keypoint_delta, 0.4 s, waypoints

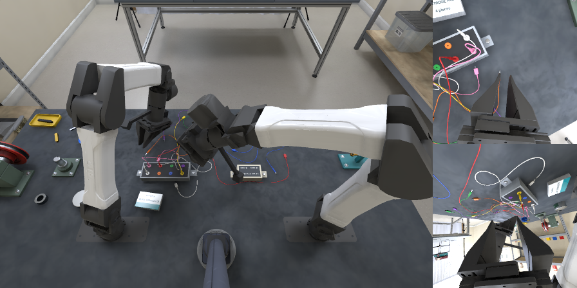R -54 525 333, -59 74 33, -50 0 -87, 45. L -258 585 419, -27 90 -35, -81 -2 58, 18. Head 0 54. Camera 635, 0 81 58, 100 0 0

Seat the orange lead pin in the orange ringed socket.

R587476500557533482546534500 L523530511482489491476488485 E500500
